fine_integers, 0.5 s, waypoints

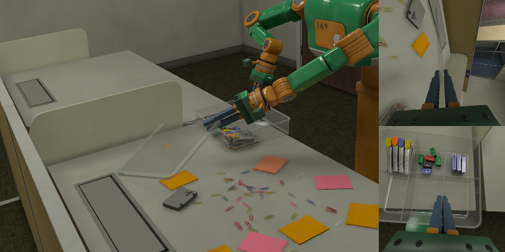R 309 -191 43, 44 -2 -90, -5 -100 -1, 2. L 581 24 136, 76 -51 -41, 40 -15 91, 9. Camera 1131 1105 668, -38 -84 -40, -89 45 -10
30913,-19069,4318,30537,-754,7085,176,58077,2419,13600,17514,10487,5586,878

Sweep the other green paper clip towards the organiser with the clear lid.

30852,-19108,4045,30574,-747,6934,388,55982,4025,13988,18063,10439,5100,602
